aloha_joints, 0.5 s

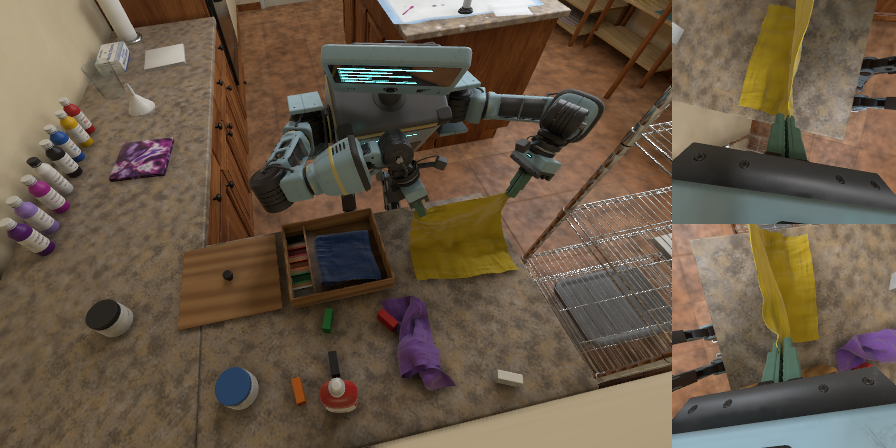R joints 133 25 -73 108 96 -85 -5, 463 -4 1077, 22 36 -91, 97 -2 23, 2. L joints 126 65 -64 117 108 -91 -36, 457 257 1077, 22 -36 -90, -97 0 -24, 2. Torso joints 362. Base. Camera 932 -287 1763, -57 7 -82, 19 98 -5
[2.196, 1.136, -1.123, 2.036, 1.888, -1.583, -0.637, 0.02, 2.317, 0.441, -1.282, 1.893, 1.681, -1.478, -0.088, 0.02, 0.362, 0.000, 0.000, 0.000]

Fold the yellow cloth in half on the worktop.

[2.171, 1.238, -1.166, 2.270, 1.840, -1.544, -0.531, 0.00, 2.306, 0.423, -1.339, 2.075, 1.632, -1.490, 0.102, 0.00, 0.364, 0.000, 0.000, 0.000]
